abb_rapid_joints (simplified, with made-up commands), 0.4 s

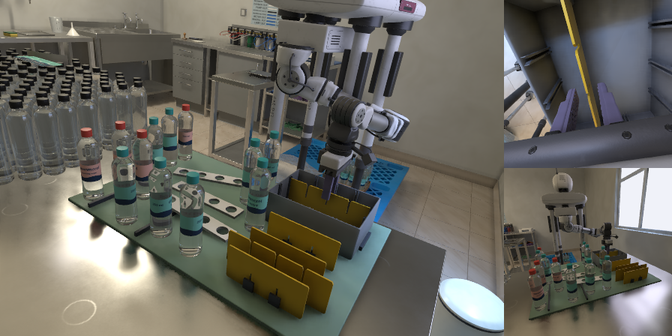R joints -117 73 81 123 -81 -106 76, 459 338 93, 0 0 -100, 98 19 0, 28. Torso joints 617. Base. Camera 1187 700 513, -67 -60 -43, -70 71 11
MoveAbsJ [-117.5,73.5,80.9,123.4,-81.0,-106.4,75.9], v10, fine, tool0;
g_MoveTo 28.4;
Set_torso [616.8];
Set_base [0.0,0.0,0.0];

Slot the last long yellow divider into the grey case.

MoveAbsJ [-112.5,86.8,81.9,118.1,-91.2,-98.6,73.7], v150, fine, tool0;
Set_torso [615.1];
